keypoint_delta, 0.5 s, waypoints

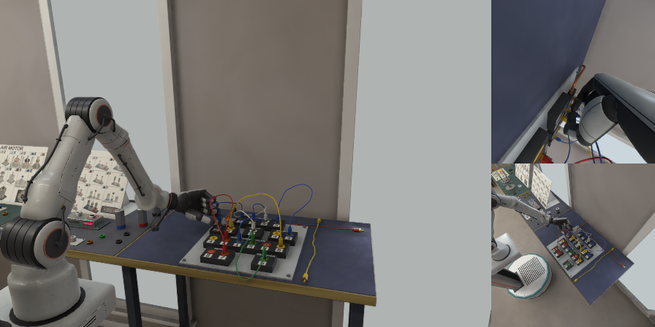R -106 573 1285, 89 34 -30, 27 12 95, 0, tips 27 52 155, 26 78 157, 9 64 89, -14 61 79, -31 60 72. Base. Camera 1477, -1 26 97, 100 2 0

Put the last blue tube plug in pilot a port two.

R500508496499499496501501504t504534477i507470478m500500501r500500501l501499501 B500500500
